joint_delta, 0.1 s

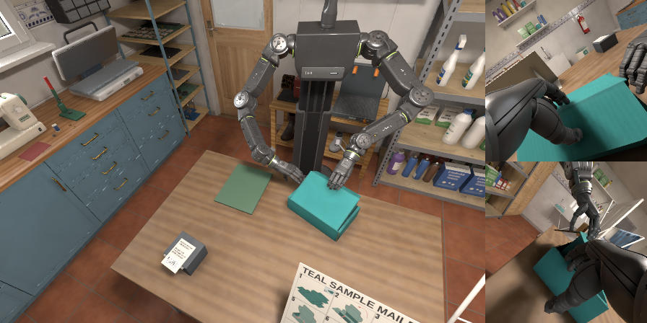R joints 39 33 -57 68 116 -44 -82, 544 -90 922, 12 39 -91, 25 88 41, 63, tips 13 -2 105, 18 81 105, 5 65 105, -11 81 103, -23 82 89. L joints 58 38 -86 91 19 -29 66, 591 66 980, 22 -28 -94, -88 36 -31, 49, tips 12 -12 104, 18 -69 105, 3 -78 105, -10 -74 102, -23 -75 92. Torso joints 877. Base. Camera 1315 -96 1832, -67 -20 -71, -20 98 -9

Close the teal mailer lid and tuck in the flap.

R495541476574439632646504t500500500i500500501m499512501r500501500l500500500 L499500501500499501501495t500496500i500503500m500501500r500501500l500506500 B500500500
